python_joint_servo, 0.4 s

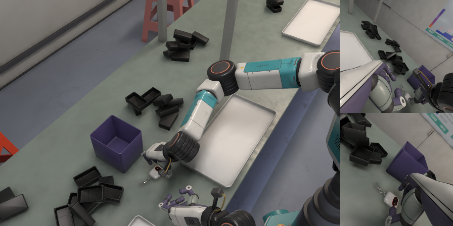R joints 71 35 -75 96 35 -100 105, 598 -184 43, -3 4 -100, 63 -78 -5, 25, tips 16 18 107, 16 79 105, 6 36 87, -9 31 78, -19 32 71. L joints 60 42 -68 113 33 -36 119, 570 -30 152, 7 -92 -39, -96 -16 21, 7, tips 17 -29 104, 18 -66 105, 6 -36 87, -8 -31 78, -18 -32 70. Torso joints 267. Camera 669 436 1020, -12 -66 -74, -98 19 0
right.servo_j([1.239, 0.618, -1.310, 1.670, 0.610, -1.752, 1.838])
right.gripper.move(0.025)
right.move_thumb(0.016, 0.018, 0.107)
right.move_index(0.016, 0.079, 0.105)
right.move_middle(0.006, 0.036, 0.087)
right.move_ring(-0.009, 0.031, 0.078)
right.move_little(-0.019, 0.032, 0.071)
left.servo_j([1.052, 0.742, -1.189, 1.966, 0.580, -0.620, 2.072])
left.gripper.move(0.007)
left.move_thumb(0.017, -0.029, 0.104)
left.move_index(0.018, -0.066, 0.105)
left.move_middle(0.006, -0.036, 0.087)
left.move_ring(-0.008, -0.031, 0.078)
left.move_little(-0.018, -0.032, 0.070)
torso.move(0.267)

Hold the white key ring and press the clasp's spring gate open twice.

right.servo_j([1.216, 0.615, -1.348, 1.612, 0.589, -1.674, 1.846])
right.move_thumb(0.017, 0.018, 0.106)
right.move_little(-0.018, 0.032, 0.071)
left.servo_j([1.064, 0.746, -1.205, 1.966, 0.572, -0.614, 2.088])
left.gripper.move(0.008)
left.move_index(0.017, -0.066, 0.105)
left.move_middle(0.006, -0.037, 0.087)
left.move_ring(-0.009, -0.031, 0.078)
left.move_little(-0.018, -0.032, 0.071)
